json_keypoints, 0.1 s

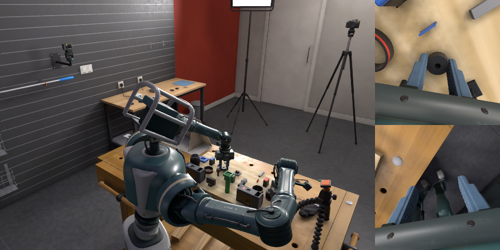R 417 -313 225, 0 0 -100, -31 -95 0, 64. L 569 288 41, 0 0 -100, 94 -35 0, 31. Base. Camera -273 -894 969, 41 82 -40, 89 -45 -1
{"right": {"points": [417.2, -313.1, 345.5, 430.0, -272.9, 225.5, 403.8, -352.8, 225.4]}, "left": {"points": [569.1, 288.5, 160.9, 592.7, 279.3, 40.9, 545.3, 297.2, 40.9]}, "base": [0.0, 0.0, 0.000]}

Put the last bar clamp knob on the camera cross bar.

{"left": {"points": [569.2, 289.0, 183.0, 578.7, 285.2, 63.0, 559.7, 292.3, 63.0]}, "base": [-0.1, 0.1, 0.000]}
